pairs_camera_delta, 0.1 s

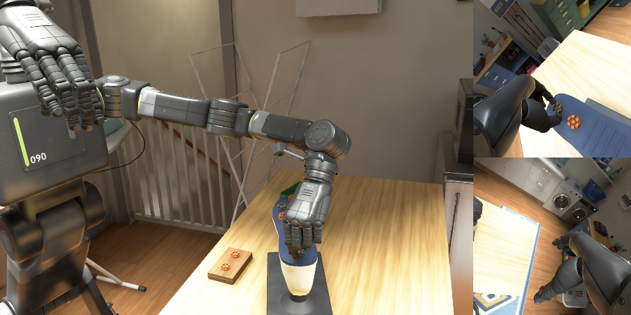R -223 -60 540, 6 93 35, 78 17 -60, 96, tips 15 -12 123, 21 106 124, 4 106 125, -13 107 122, -28 104 102. L 124 180 808, 7 93 35, 56 -33 76, 11, tips 15 -27 124, 15 -63 126, 6 -43 74, -10 -40 66, -21 -39 60. Base. Camera 1480, -6 -93 -35

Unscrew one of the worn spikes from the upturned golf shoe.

R: position x=+0 y=+0 z=+0 thumb thumb_x=+0 thumb_y=+0 thumb_z=+0 | L: position x=+1 y=+0 z=+1 rotation rx=+0.1 ry=-0.1 rz=-0.1 grip=-11 thumb thumb_x=+1 thumb_y=-10 thumb_z=-2 index index_x=+2 index_y=+8 index_z=-2 middle middle_x=+0 middle_y=+0 middle_z=-3 ring ring_x=+0 ring_y=+0 ring_z=-3 little little_x=+0 little_y=+0 little_z=-3 | base forward=+0 left=+0 turn_left=+0.0
